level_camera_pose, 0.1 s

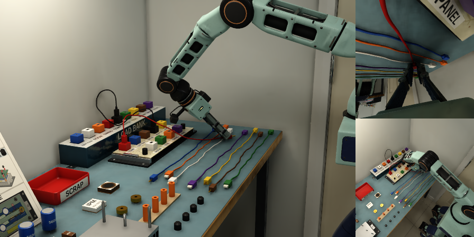R 149 454 1459, 65 71 28, -37 -2 93, 13. Base. Camera 479, 0 27 96, 100 1 0
R537614615565571528463498593013 B500500500

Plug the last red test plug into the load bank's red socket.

R538615614565571526463499593000
